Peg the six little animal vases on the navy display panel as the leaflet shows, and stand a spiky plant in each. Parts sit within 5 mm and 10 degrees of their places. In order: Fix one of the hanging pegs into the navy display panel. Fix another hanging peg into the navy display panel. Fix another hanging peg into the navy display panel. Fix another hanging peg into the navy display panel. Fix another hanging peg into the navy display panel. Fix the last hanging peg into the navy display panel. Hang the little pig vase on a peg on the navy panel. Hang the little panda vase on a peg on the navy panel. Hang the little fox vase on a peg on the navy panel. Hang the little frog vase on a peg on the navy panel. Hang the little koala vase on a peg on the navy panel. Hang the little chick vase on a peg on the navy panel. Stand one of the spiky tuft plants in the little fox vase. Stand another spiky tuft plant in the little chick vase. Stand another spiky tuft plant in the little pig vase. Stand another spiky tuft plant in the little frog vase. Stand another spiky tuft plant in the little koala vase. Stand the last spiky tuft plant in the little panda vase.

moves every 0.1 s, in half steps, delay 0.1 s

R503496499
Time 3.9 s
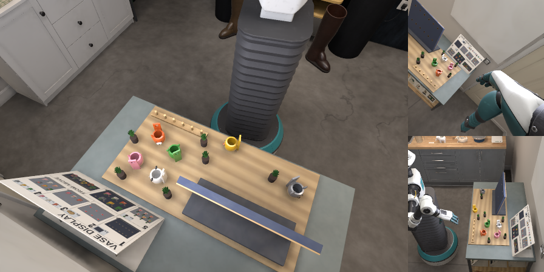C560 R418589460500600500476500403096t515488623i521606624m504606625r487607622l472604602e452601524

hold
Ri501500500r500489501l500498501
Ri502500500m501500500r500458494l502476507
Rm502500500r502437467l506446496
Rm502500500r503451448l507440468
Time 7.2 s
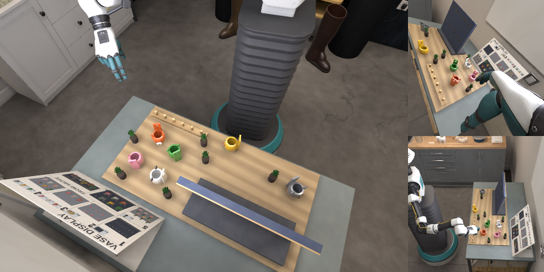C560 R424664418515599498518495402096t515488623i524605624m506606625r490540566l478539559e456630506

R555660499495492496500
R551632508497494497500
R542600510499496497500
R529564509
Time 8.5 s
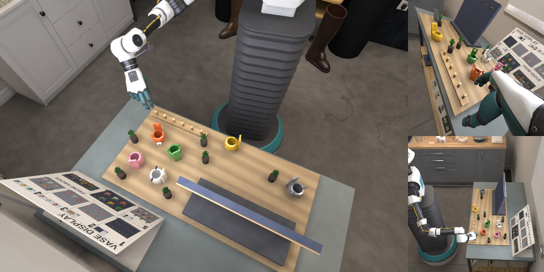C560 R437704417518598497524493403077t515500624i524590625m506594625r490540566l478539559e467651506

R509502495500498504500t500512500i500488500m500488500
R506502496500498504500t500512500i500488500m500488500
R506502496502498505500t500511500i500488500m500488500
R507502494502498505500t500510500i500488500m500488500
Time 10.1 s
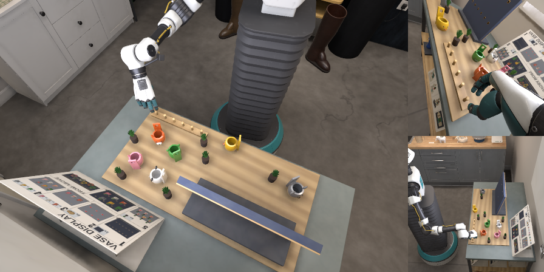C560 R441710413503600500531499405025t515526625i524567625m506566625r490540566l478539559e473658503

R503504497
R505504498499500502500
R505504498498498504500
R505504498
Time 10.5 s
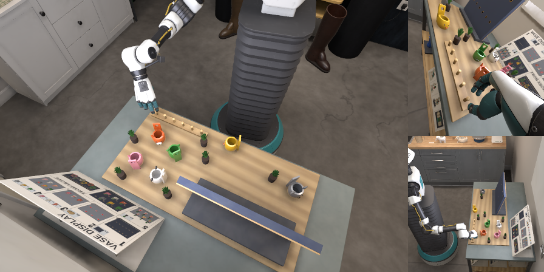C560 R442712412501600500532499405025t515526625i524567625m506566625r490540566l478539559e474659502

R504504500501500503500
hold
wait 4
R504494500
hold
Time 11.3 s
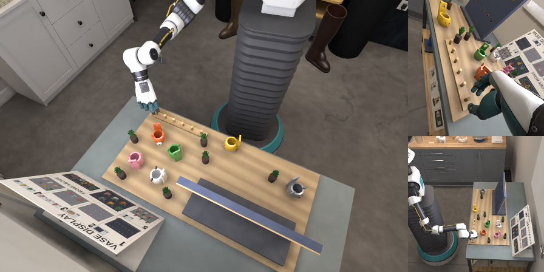C560 R442713412500600500532500405025t515526625i524567625m506566625r490540566l478539559e475660501

R504494502
hold
hold
R504512502t500504500i500497500m500496500
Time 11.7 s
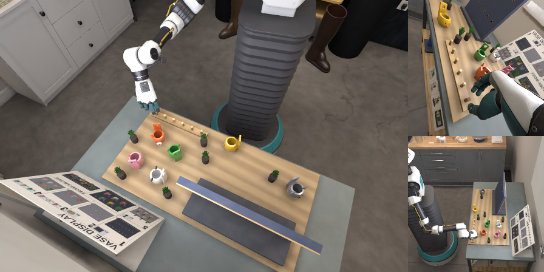C560 R442712412500600500532500405025t515526625i524567625m506566625r490540566l478539559e475660501

R504528502t500506500i500496500m500495500
R504532500i500496500m500495500
R503524499t500505500i500496500m500495500
R503514499t500505500i500496500m500495500
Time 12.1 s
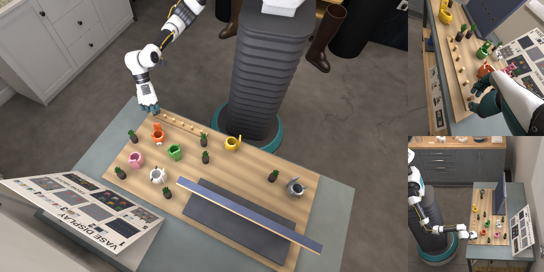C560 R442717412500600500532500405016t515531625i524563625m506562626r490540566l478539559e477662500

R502506501t500505500i500495500m500494500
Rt500505500i500495500m500494500
Rt500505500i500495500m500494500
Ri500495500
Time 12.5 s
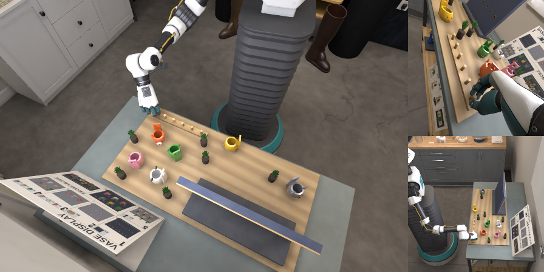C560 R442720412500600500532500405003t515537625i524557626m506554626r490540566l478539559e478662499

Rt500505498i499498499m500499498
Rt501509496i499497498m500498497r500500497l501500498
Rt501509496m500498498
Ri499494498m500497499r500500497l501501497
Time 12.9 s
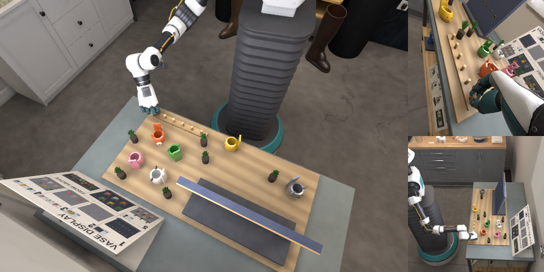C560 R442720412500600500532500405000t515540624i524557626m506552624r490540564l479539558e477662499

Ri498493498r500500497
R503494499t501506499r500500497l500500498
R503478499m500499500r500500497l500500498
R506460496497498501500
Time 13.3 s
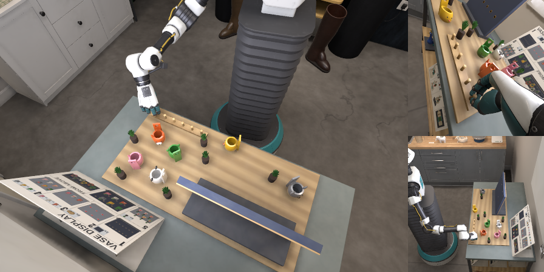C560 R442720412500600500532500405000t515540624i524557626m506551624r490540561l479540556e477662499

R523450484491490509500t501507498r500501497l500501498
R541446468484482515500
R555444455481478518500l500501498
R562446449478476519500r499501498l500501498
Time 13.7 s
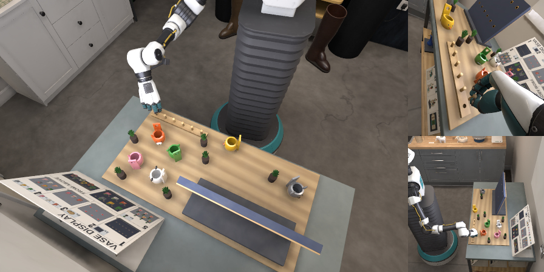C560 R447709407493599492540495409000t515540624i524557626m506551625r490541558l479541553e478663502

R564448446478476521500
R561452448476478520500
R556452444475478522500r500502499
R550454442475478522500
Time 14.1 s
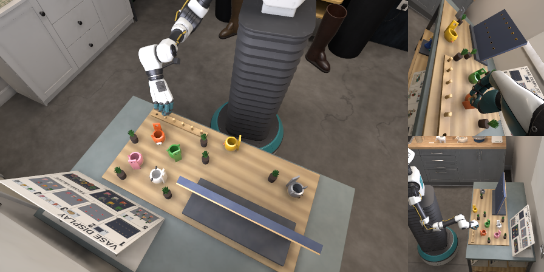C560 R459699395482595474556488418000t515540624i524557626m506551625r490541556l478542551e484668498

R546454437475480522500
R542458440476484520500
R537462447479486517500
R530468459483488514500
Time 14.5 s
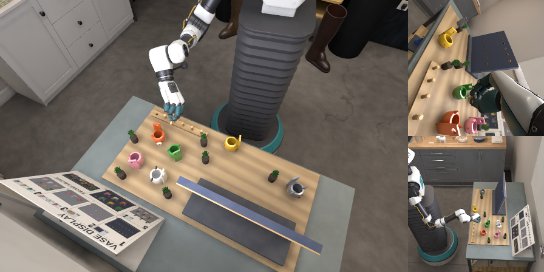C560 R467691383473586457567485428000t515540624i524557626m506551625r490543556l478542551e491671491

R517480477489492510500i498493497m500501500
R508490493
hold
hold
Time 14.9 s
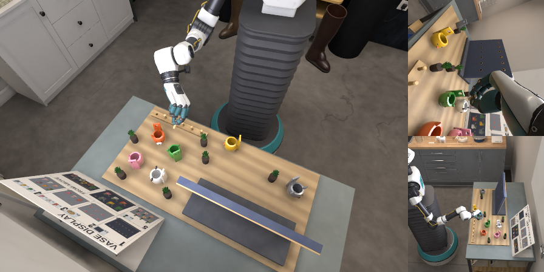C560 R471687377470580448573484433000t515540624i524557625m506551624r490543556l478542551e495672487

hold
B503505501
B509514502
B516524503
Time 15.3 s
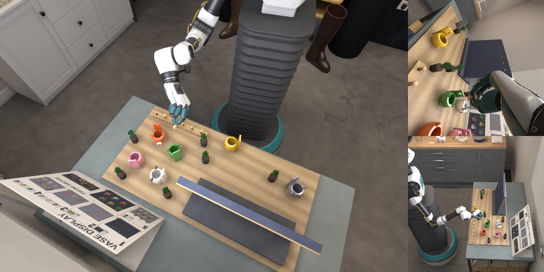C560 R471687376470580448573484433000t515540624i523557625m506551624r490543556l478542551e497672484

B522533504
B526541505
B530548506
B534552506
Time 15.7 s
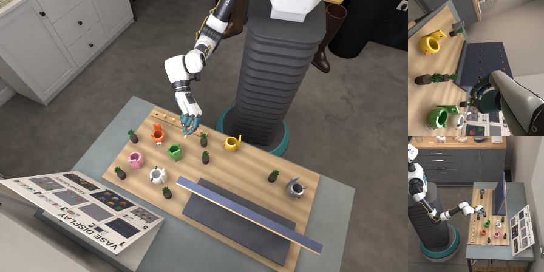C560 R484686364471580448573484434000t515540624i523557625m506551624r490543556l478542551e507672473

B535554507
B536556507
B535556507
B533552506
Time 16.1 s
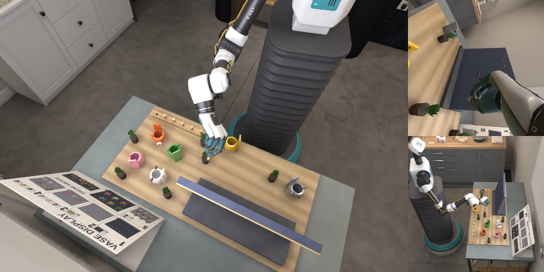C560 R508687339472580447575484436000t515540624i523557625m506551624r490543556l478542551e531672447

B530546506
B526540505
B521533504
B515524503
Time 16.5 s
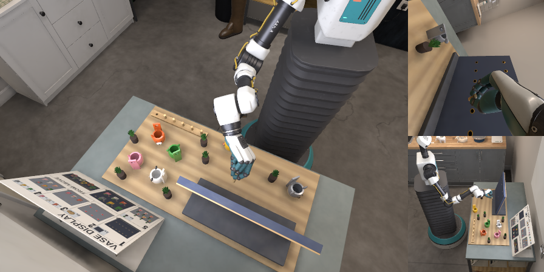C560 R526687321473580447576484437000t515540624i523557625m506551624r490543556l478542551e545672431

B509514502
hold
hold
hold
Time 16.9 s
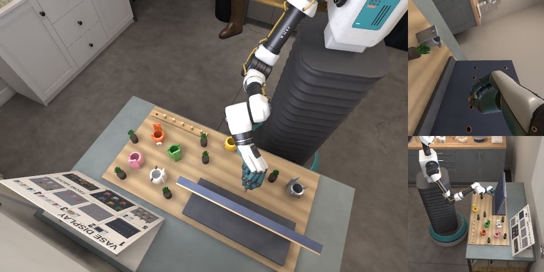C560 R531687316473580447576484437000t515540624i523557625m506551624r490543556l478542551e548672428

hold
hold
hold
R504496500
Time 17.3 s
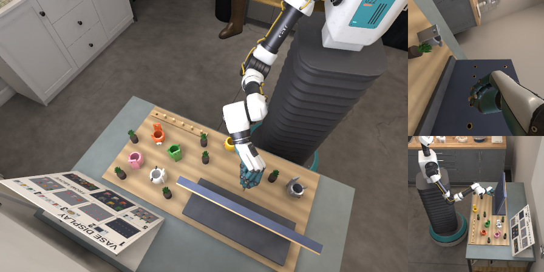C560 R530687317473580447576484437000t515540624i523557625m506551624r490543556l478542551e549672427

hold
hold
hold
R512488492496498505500t502507497i499493498m500500501
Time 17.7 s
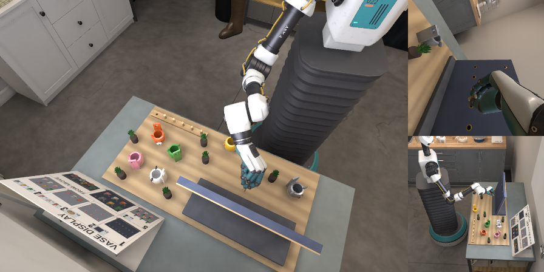C560 R531687316473580447576484437000t515540624i523557625m506551624r490543556l478542551e548672427

R523480482490496508500
R537470473483494514500
R546464466478492519500
R553456460475490522500
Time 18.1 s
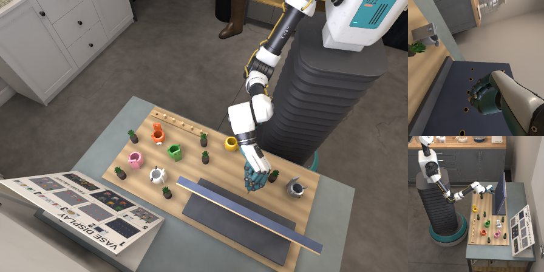C560 R535682312469573439579484441000t515540624i524557626m506551625r490543556l478542551e556674424

R558452458474488523500
R561450457473490525500
R562448455471490526500
R564448456471490526500
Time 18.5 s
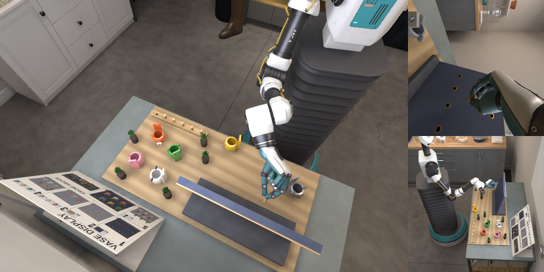C560 R547672302463554424586489450000t515540624i524557626m506551625r490543556l478542551e569676417

R563450458473490525500
R558454463476492524500
R550458468478494521500
R533470471482496516500
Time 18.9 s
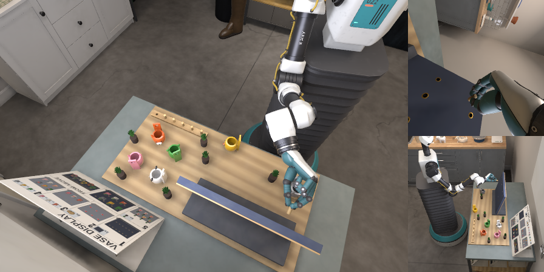C560 R558663294461535415590495457000t515540624i524557626m506551625r490543556l478542551e580675412

R516486474489498510500
R505494485
hold
hold
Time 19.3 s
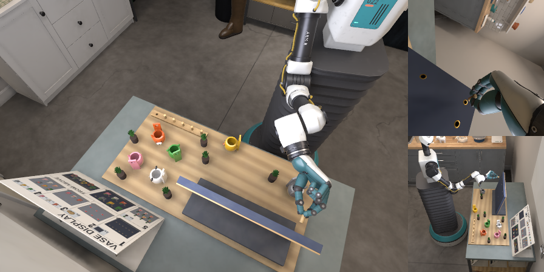C560 R562659288460524411591499459000t515540624i524557626m506551625r490543556l478542551e584673409

hold
hold
hold
R501498498500498500500
R497498492503498499500
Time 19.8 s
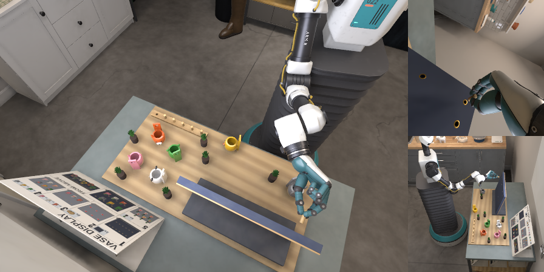C560 R562659288461524411591499459000t515540624i524557626m506551625r490543556l478542551e584673409

R495496491
R495496491503498499500
R497496492503498499500
R497496492
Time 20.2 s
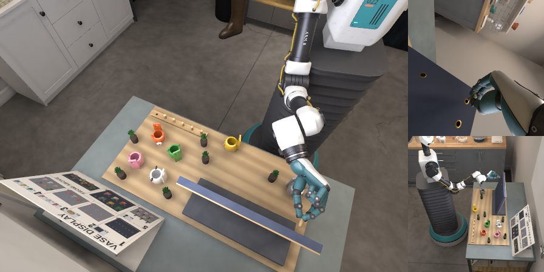C560 R560659285462526411592499460000t515540624i524557626m506551625r490543556l478542551e581672406

R497500492503500499500
R497498492
R497498492
R498500495
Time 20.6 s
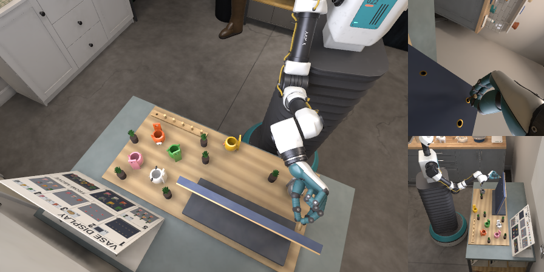C560 R559660283462527412592499460000t515540624i524557626m506551625r490543556l478542551e580670405

R500500496
R500498496
R499498493
R499498493
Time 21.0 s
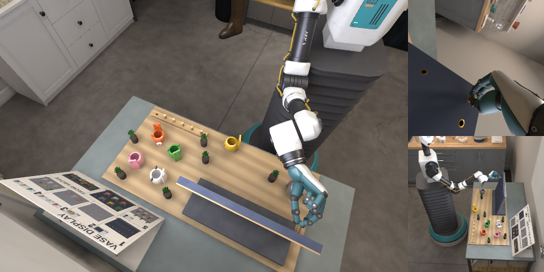C560 R558660282462527412592499460000t515540624i524557626m506551625r490543556l478542551e580670404

R497498492t502506499i498492497
R497500492
R497500492
R500498496
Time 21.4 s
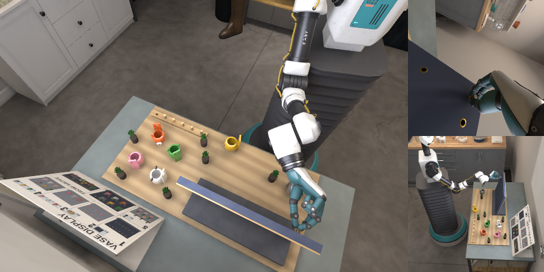C560 R557661280462527412592499460000t515540624i524556625m506551625r490543556l478542551e578669402

hold
hold
Rt502506498i499494498
Rt501502499i499497499
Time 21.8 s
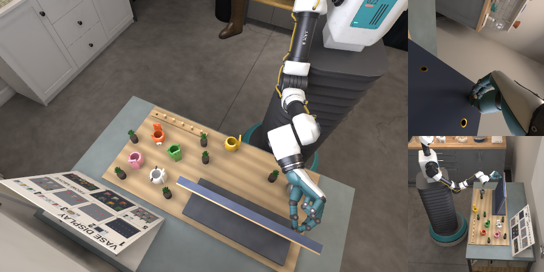C560 R557661280462527412592499460000t515540624i524557626m506551625r490543556l478542551e578668402

R503496503t500499500i500501500m500501500
R505496504t500497500i500503500m500503500
R509494513t500495500i500504500m500505500
R514492522t500488500i500512500m500517501r500499504l501498502
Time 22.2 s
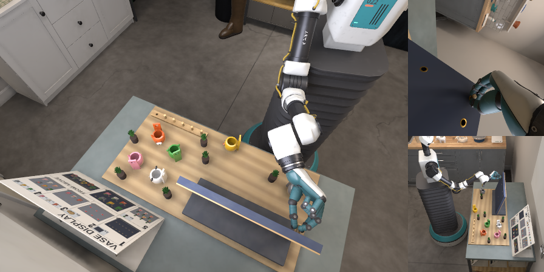C560 R557661280462527412592499460003t515538624i524559626m506553625r490543556l478542551e578669402

R520490524i500510500m500514500l501498503
R527488519i500504500m500509500r500497504l500498506
R531492505t500498500m500501500r500499505l500499505
R531496494r500499505
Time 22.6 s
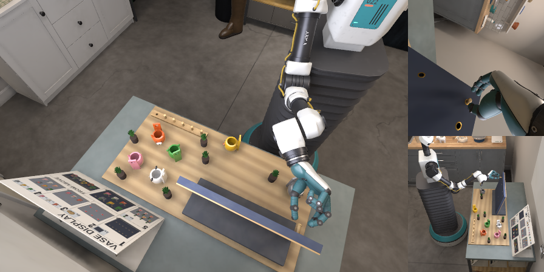C560 R561659284462527412592499460026t515527624i524568626m506567625r490540561l478539556e582671405

R522498490r500500504
R510498492l500500502
R500498491
R495498491r500500501
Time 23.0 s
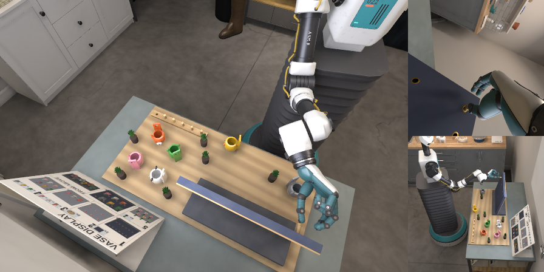C560 R564660281462527412592499460025t515527624i524567626m506567626r490540565l478539559e585670403

R497498492
R499498493l501500500
hold
hold
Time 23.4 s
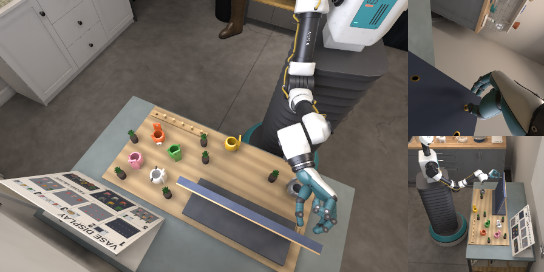C560 R563660280462527412592499460025t515527624i524567626m506567626r490540566l479539560e584669402

hold
R502496516503498499500
R499496532506498496500
R478506545511496494500
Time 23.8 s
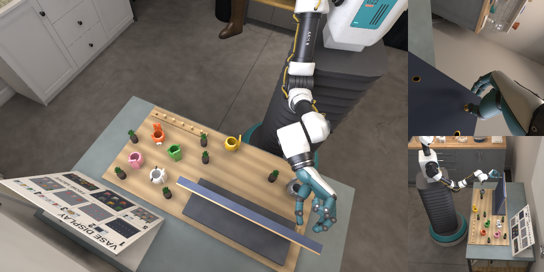C560 R563660282463529412592498461025t515527624i524567626m506567626r490540566l479539560e584669402

R453516551519496491500
R432526559525494489500
R424528562526494490500
R421530568528496491500
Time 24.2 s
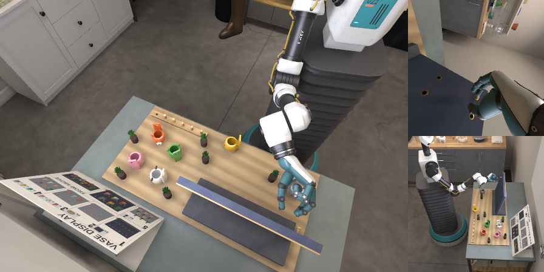C560 R553665293468543416593498464025t515527624i524567626m506567626r490540566l479539560e573672408

R422528570528498491500
R424526571529498489500
R424528571529498489500
R424526571528498491500
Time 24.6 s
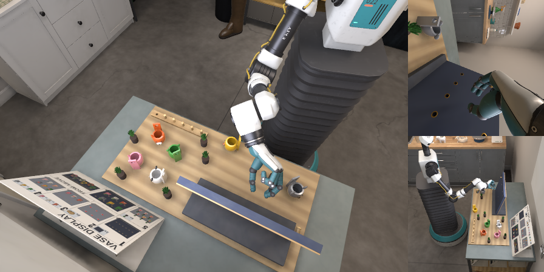C560 R536673308474562426594498465025t515527624i524567626m506567626r490540566l479539560e552670418

R425526574528498491500
R425524578528500491500
R427524579528500491500
R431522581528500491500
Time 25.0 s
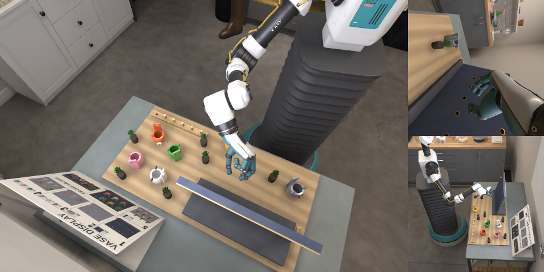C560 R518680326479579442594499465025t515527624i524567626m506566626r490540566l479539560e530660433

R433520580528500491500
R434522584528502491500
R436522583526502492500
R438522584526502492500
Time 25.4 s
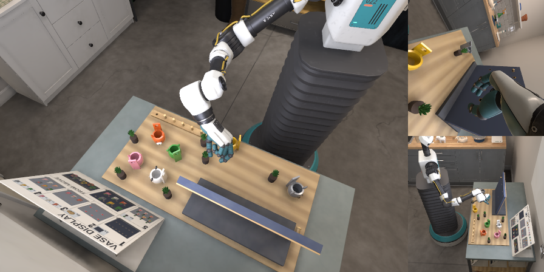C560 R504686344485590459593499464025t515527624i524567626m506566626r490540566l479539560e519650442

R441522587526504492500
R444524591526504492500
R445526592524504491500
R451528590524504491500
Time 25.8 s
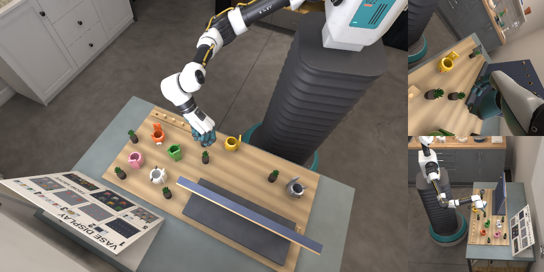C560 R492692363490596475592500462025t515527624i524567626m506566626r490540566l479539560e513641450

R456532592524506491500
R465538587522506490500
R474544583519506491500
R486548570519504493500
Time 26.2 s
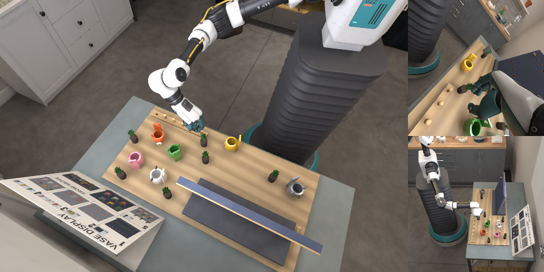C560 R484701382497600491591499458025t515527624i524567626m506566626r490540566l479539560e511637454

R494548557516504494500
R502546538511504496500
R505538522505502498500
R504520511
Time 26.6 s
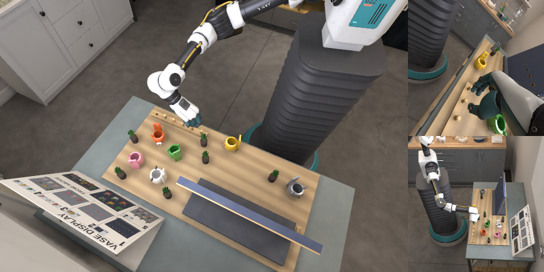C560 R483711392500600499590499456025t515527624i524567626m506566626r490540566l479539560e513641455

R504504502502500501500
hold
hold
R502510501t500505500i500494500m500495500
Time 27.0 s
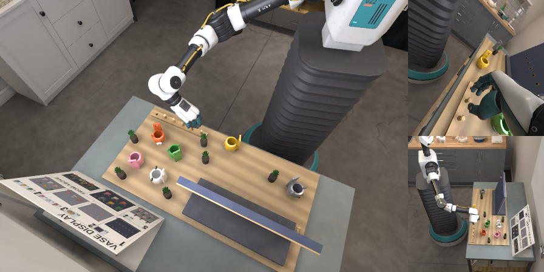C560 R483712392500600500590500456025t515527624i524567626m506566626r490540566l479539560e513641454

R501526498
R503530499500502500500t500505500i499493500m500494500
R503524499t500504500i499493500m500494500
R502514501t500504500i500493500m500494500
